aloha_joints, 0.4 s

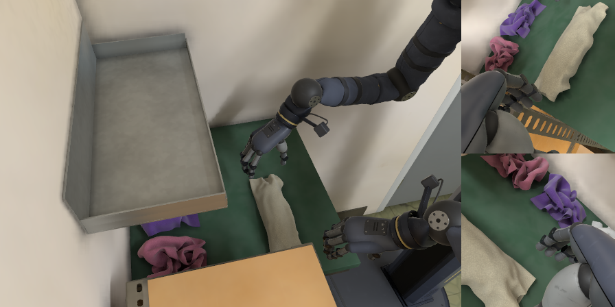R joints -5 14 -1 112 19 -69 1, 462 -231 87, -1 8 -100, 99 12 0, 83, tips 15 -2 124, 21 96 126, 4 96 125, -13 96 122, -28 96 107. L joints 54 41 -97 125 17 -61 61, 379 52 125, 2 2 -100, -79 62 0, 66, tips 15 -6 124, 21 -87 125, 4 -88 125, -13 -88 122, -27 -88 110. Torso joints 916. Camera 713 286 818, -18 -62 -76, -96 28 -1
[0.939, 0.719, -1.698, 2.175, 0.289, -1.068, 1.058, 0.69, 0.015, -0.006, 0.124, 0.021, -0.087, 0.125, 0.004, -0.088, 0.125, -0.013, -0.088, 0.122, -0.027, -0.088, 0.110, -0.093, 0.247, -0.024, 1.953, 0.326, -1.197, 0.025, 0.86, 0.015, -0.002, 0.124, 0.021, 0.096, 0.126, 0.004, 0.096, 0.125, -0.013, 0.096, 0.122, -0.028, 0.096, 0.107, 0.916]

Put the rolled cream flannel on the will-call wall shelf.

[0.882, 0.531, -1.636, 2.040, 0.232, -1.259, 1.190, 0.80, 0.015, 0.001, 0.124, 0.021, -0.094, 0.125, 0.004, -0.094, 0.125, -0.013, -0.095, 0.122, -0.028, -0.095, 0.107, -0.097, 0.246, -0.026, 1.941, 0.325, -1.181, 0.021, 0.95, 0.015, -0.006, 0.124, 0.021, 0.100, 0.126, 0.004, 0.100, 0.125, -0.013, 0.101, 0.122, -0.028, 0.100, 0.105, 0.916]
